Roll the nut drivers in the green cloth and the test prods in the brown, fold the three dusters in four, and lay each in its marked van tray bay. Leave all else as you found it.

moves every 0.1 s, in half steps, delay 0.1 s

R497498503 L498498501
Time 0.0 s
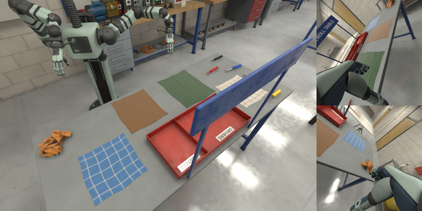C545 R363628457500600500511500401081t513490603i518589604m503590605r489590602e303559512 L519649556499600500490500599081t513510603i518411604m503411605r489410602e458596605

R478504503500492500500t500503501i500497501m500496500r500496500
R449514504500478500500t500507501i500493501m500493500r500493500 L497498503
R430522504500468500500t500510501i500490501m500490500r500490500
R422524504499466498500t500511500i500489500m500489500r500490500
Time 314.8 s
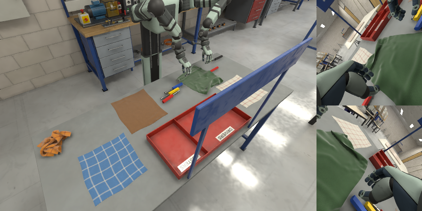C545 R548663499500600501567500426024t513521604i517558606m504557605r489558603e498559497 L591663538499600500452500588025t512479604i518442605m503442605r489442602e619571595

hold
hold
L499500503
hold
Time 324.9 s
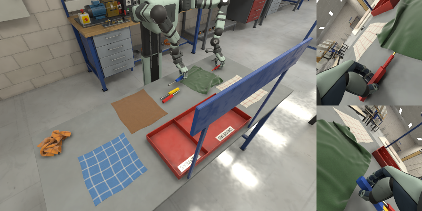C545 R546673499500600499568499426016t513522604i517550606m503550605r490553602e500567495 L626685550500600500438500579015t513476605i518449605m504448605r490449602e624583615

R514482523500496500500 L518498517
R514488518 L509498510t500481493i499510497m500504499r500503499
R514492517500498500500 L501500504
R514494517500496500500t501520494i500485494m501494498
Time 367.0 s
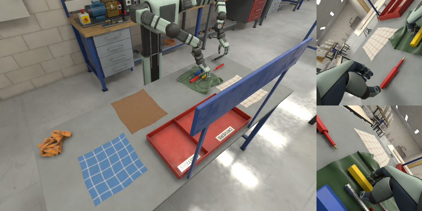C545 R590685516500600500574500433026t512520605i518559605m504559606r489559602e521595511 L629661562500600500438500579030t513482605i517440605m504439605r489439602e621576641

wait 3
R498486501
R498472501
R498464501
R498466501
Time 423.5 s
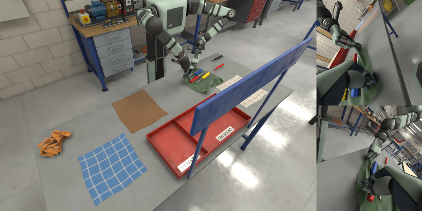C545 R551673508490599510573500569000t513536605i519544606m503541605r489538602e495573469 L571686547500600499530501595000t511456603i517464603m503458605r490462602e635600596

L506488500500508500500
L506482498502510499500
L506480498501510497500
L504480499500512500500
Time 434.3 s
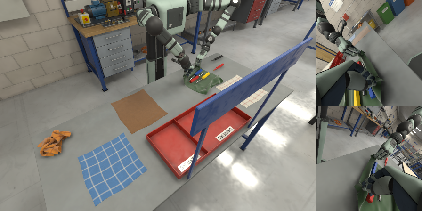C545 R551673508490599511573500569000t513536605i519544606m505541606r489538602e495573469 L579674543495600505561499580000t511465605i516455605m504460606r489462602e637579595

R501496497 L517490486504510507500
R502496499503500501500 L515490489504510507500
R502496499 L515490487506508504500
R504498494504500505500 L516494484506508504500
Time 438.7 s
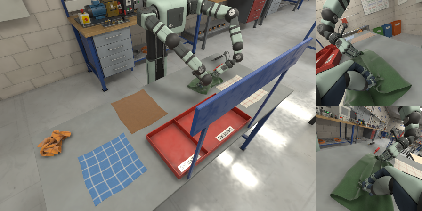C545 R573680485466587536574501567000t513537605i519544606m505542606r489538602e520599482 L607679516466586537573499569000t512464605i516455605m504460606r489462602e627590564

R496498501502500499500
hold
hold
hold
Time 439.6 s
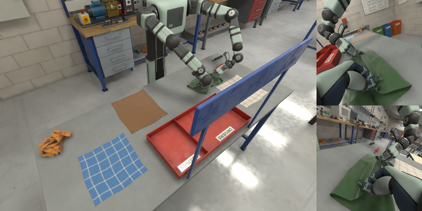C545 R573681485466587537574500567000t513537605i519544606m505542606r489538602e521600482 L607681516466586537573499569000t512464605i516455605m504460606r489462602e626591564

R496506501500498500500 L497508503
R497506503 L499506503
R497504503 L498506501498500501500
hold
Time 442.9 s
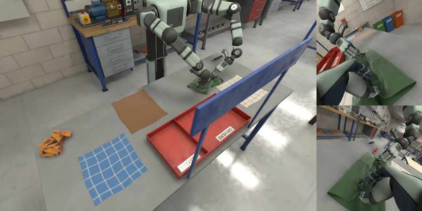C545 R574675483479595523574500568030t513518604i518561605m504561605r489561602e513585475 L608675514479595522572500569030t513482604i517439605m503439605r490439602e631580572

R501466497476500476500 L501466497476500476500
R499468496476500478500 L501466497476500478500
R501470497476500478500 L501468497476500478500
R500482500485500486500 L499482498485500486500
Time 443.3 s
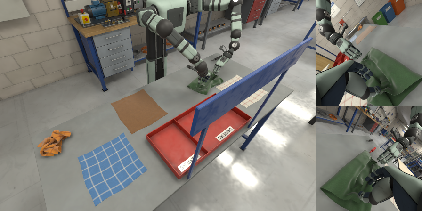C545 R575668482496600505574500567030t513518604i518561605m504561605r489561602e506574472 L609668513496600504572500569030t513482604i517439605m503439605r490439602e633572580

hold
hold
hold
R498498501 L498498501
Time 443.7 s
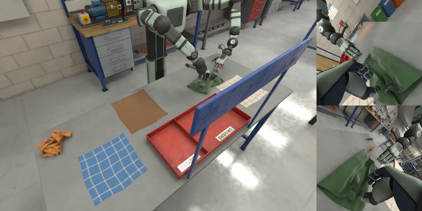C545 R576667481501600500574500567030t513518604i518561605m504561605r489561602e505574472 L610667513500600500572500569030t513482604i517439605m503439605r490439602e633572580

L497496503
R501502497500498500500t500499500i500501500m500501500r500501500 L499502498500502500500t500501500i500499500m500499500r500499500
R513510489500494500500 L504512486499504498500
R522518482500490500500 L507518477497504497500
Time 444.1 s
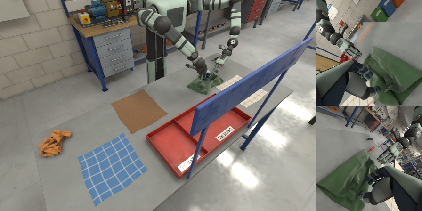C545 R576667481500600500574500568030t513518604i518561605m504561605r489561602e506574472 L610667512500600500572500569030t513482604i517439605m503439605r490439602e633572580

R525520479500490500500 L508520474497504497500
R525518479500490500500 L507518475497506497500
R523516480498490501500 L505516475497506497500
R520522483 L505522477497504497500
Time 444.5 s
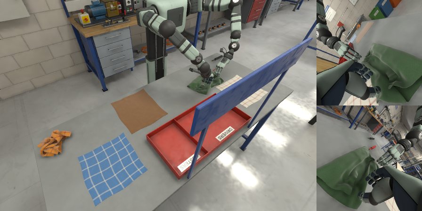C545 R582671477500600501568500573032t513517604i518562605m504561605r489562602e512580475 L612671507502600498575500566032t513483604i517438605m503438605r490438602e631575574

R517530488500498500500 L503532482
R510528492 L501528489
R503514497 L499514496
hold
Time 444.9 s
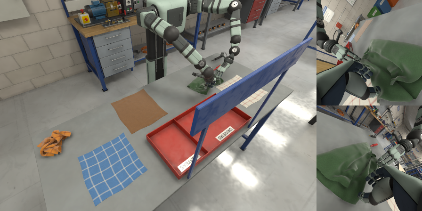C545 R586677473499600501566500575032t513517604i518562605m504561605r489562602e518589478 L613677503503600497576499565032t513483604i517438605m503438605r490438602e630580569

hold
hold
L498498501
L499498498
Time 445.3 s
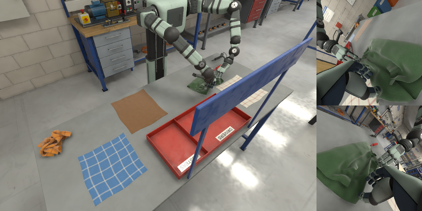C545 R586678473500600500566500575032t513517604i518562605m504561605r489562602e518589479 L613678503503600497576499565032t513483604i517438605m503438605r490438602e630581569

R498500501
hold
hold
hold
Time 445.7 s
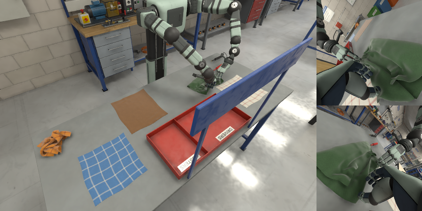C545 R586678473500600500566500575032t513517604i518562605m504561605r489562602e518589479 L613678502503600497576499565032t513483604i517438605m503438605r490438602e629581569

R496506501 L498504501
R496514501 L499514498
R496518501 L499518498498500501500
R498516501497500499500 L499518498
R497516503 L500518500
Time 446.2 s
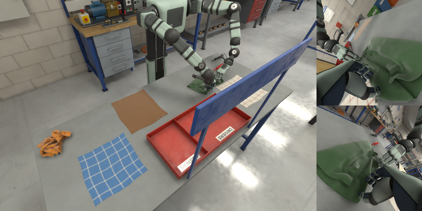C545 R586681473500600500566500575032t513517604i518562605m504561605r489562602e519593480 L614681502503600496576500565032t513483604i517438605m503438605r490438602e629584568

R497516503 L496516501
R496510501 L496508501
hold
L499500503
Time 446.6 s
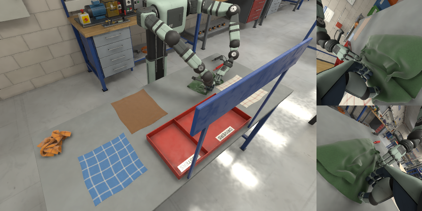C545 R586684473500600499566501575032t513517604i518562605m504562605r489562602e519595480 L614684501503600496576500565032t513483604i517438605m503438605r490438602e629585567

hold
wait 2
R498500501 L496500501
R498502501 L496502501
R497504503 L498504501
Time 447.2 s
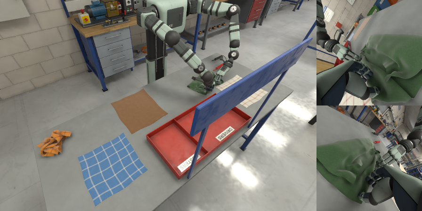C545 R586684473500600499566501575032t513517604i518562605m504562605r489562602e519595480 L614684502503600496576500565032t513483604i517438605m503438605r490438602e629586567

R497504503 L498504501
R496504501 L498504501
R496506501 L498504501
L498506501
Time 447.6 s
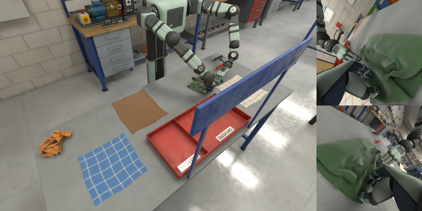C545 R586685473500600499566500575032t513517604i518562605m504561605r489562602e520596481 L614685502503600496576500565032t513483604i517438605m503438605r490438602e628587567

hold
hold
hold
Rt500503500i500497500m500497500r500497500 Lt500497500i500503500m500503500r500504500
Rt500505500i500496500m500496500r500496500 Lt500495500i500505500m500505500r500506500
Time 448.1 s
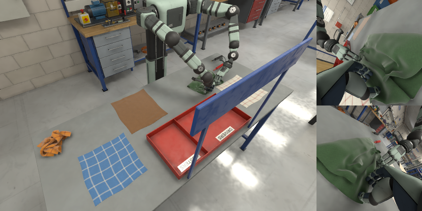C545 R586685473500600499566500575032t513517604i518562605m504561605r489562602e520596481 L614685501504600496576500565032t513483604i517438605m503438605r490438602e628587566

Rr500496500 Lm500505500
Rt500505500i500496500m500496500r500496500 L498504501500500500500i500505500m500505500r500506500
Rt500504500i500496500m500496500r500496500 Lt500496500i500505500m500505500r500506500
Rt500504500i500496500m500496500r500496500 Lt500496500i500505500m500505500r500506500
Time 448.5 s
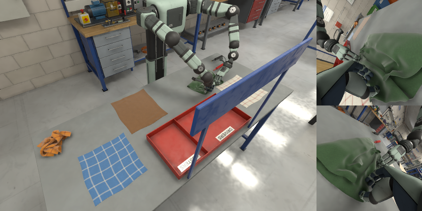C545 R587685473500600499566500575024t513521604i518558605m504557605r489557602e520596481 L614685501504600496576500565023t513480604i517444605m503444605r490445603e628587566

Rt500504500i500496500m500496500r500496500 Li500505500m500505500r500506500
Rt500504500i500496500m500496500r500496500 L497506503t500496500i500505500m500505500r500506500
R496504501t500505500i500496500m500496500r500496500 Lt500495500i500506500m500505500r500506499
Rt500505500i500495500m500496500r500496500 L497504503i500506500m500505500r500506499
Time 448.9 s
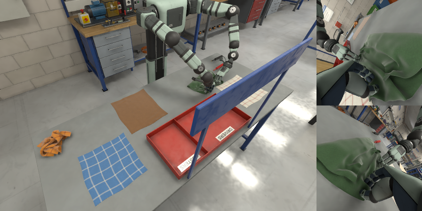C545 R587685473500600499566501575016t513524605i518554605m504552605r489552602e520596481 L614685501504600496576500565015t512477604i517450606m503450605r490453603e628587566

Rt500505500i500495500m500496500r500496500 Lt501495500i500506500m500505500r500506500
R496506501t500505500i500495500m500496500r500496500 Lt501495500i500506500m500506500
Rt500505500i500495500m500496500r500495500 Lt501495500i500507499m500506500r500505500
Rt500506500i500494500m500495500r500495500 L498506501t501494500i500507498m500506499
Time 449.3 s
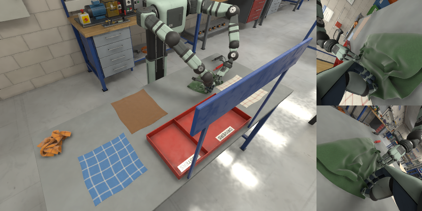C545 R587685473500600499566500575008t513528605i518550606m504548605r489547602e520596481 L614685501504600496576500565006t512473605i517455606m503455606r490459603e628587567

R494506500t500507500i500493500m500495500r500495500 Lt501494500m500506499
R494506500t500508499i500492499m500495500r500495500 L499506503t501494500
Rt500503499i500492498m500494499r500495500 Lt501493500
Rt501512497m500496498 Lt501493500
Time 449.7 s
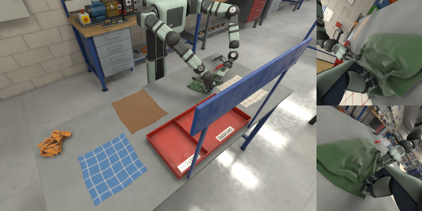C545 R587685473500600499566500575003t512530606i518546607m504546606r489542602e520596481 L614685501504600496576500565000t512469605i518460605m503461605r490462602e628587566

R494506500t502523491i499488495m500493496 L496504501t501491499
Rt504533485i498483492m500491495 Lt501489497i500504499m500503499
R496506499t505535483i497482491 L498506501t503479492i499511495m501506497
Rm501490495 Lt504469486i497517492m501509495
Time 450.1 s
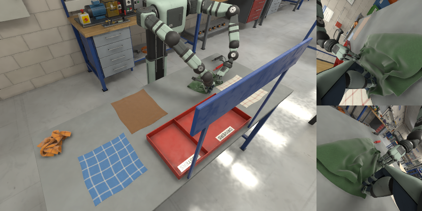C545 R586685473500600499566500575000t511531606i519543606m503544606r489538602e520596481 L614685501504600496576500565000t512466606i518459605m503461606r490462602e628587567

Lt505468484i498518490
hold
Lm500509495
Lt505472485i497517491
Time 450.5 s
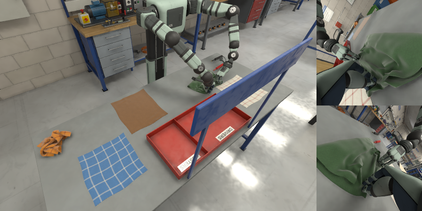C545 R586685473500600499566500575000t511533605i518544606m503545606r489538602e520596481 L614685501504600496576500565000t512461605i518460605m505462606r490462602e628587566

hold
R496504501 L499506503
hold
hold
R496506501
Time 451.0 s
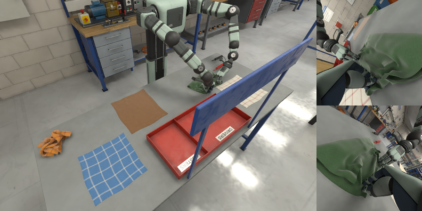C545 R586685473500600499566500575000t511533605i519544606m503545606r489538602e520596481 L614686501504600496576500565000t511460604i518460605m503462605r490462602e628587567

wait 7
R494498502 L499496503
R492490502 L499488504
R492482502502500499500m501489494 L499480504
R492478502 L496474506
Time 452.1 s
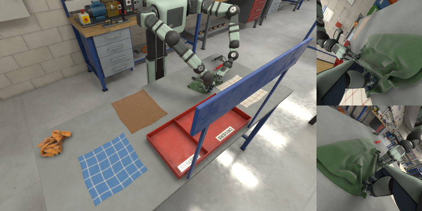C545 R586684473500600499566501575000t511533605i519544606m503545607r489538602e519595480 L614685502504600496576500565000t511460604i518460605m503462606r490462602e628586567

R492476502 L496474506502498499500
R490478503 L496476506
R489480506 L496480506t501503501i499500500m500499500r500498500
R489482506497502499500 L494482508497498499500i499498501m500496500r500496500
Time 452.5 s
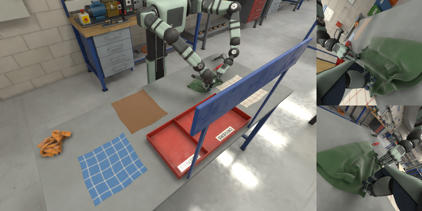C545 R585679474500600500566500575000t511534605i519544606m502545606r489538602e517589478 L613679503504600497576499566000t511460604i518460605m503462606r490462602e629581569

R488484508496504495500 L493482511
R487484511496504495500 L491482511497498499500t501501499i501500500
R487482511496504495500 L491482511499498498500i501500500
R486482509495504497500 L492482509499498498500
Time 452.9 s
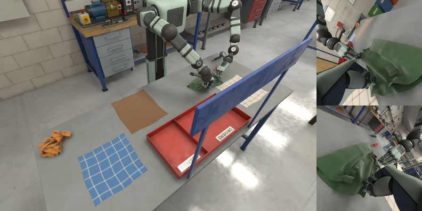C545 R583676475503600498568500574000t511534605i519544606m502545606r489538602e514584476 L613676504504600495575500566000t511463605i518458606m503459605r490458602e630578572

R488482508495502497500 L492484509497498499500
R490484508497502497500 L492484509497498499500t500498499i500501500
R492490507499502496500 L494490508m500501500
Lt501497499
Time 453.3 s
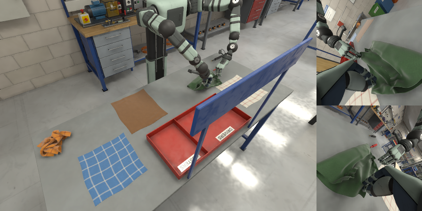C545 R581672477505600494570500572000t511534605i519544606m502545606r489538602e510578474 L611672506506600494574500568000t511464604i519458605m503458606r490458602e631575575

Lm500501499
hold
hold
Lt501496499i499502499
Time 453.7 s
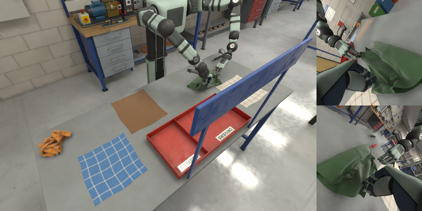C545 R581672477506600494570500572000t511534605i519544606m502545606r489538602e510578474 L611672506506600494574500568000t511464604i519458606m503458605r490458602e631575575

Lm501501500
hold
hold
R499500503 L499500496501504502500t501499499i501500500m500500499r500498500
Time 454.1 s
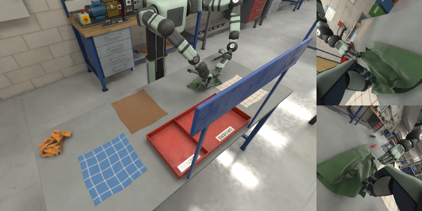C545 R581672477506600494570500572000t511534605i519544606m502545606r489538602e510578474 L611672506506600494574500568000t511463604i518458605m504458606r490458602e631575575

L499502490501506502500t500508501i501492502m500494500r499491501
R500502500498500501500 L498504488503508503500t500517500i502481502m500484500r500486501
R500502500 L498506488503508503500t500520500i500482500m500482500r500484500
L499506490501508504500i499486500m500487500r501490499
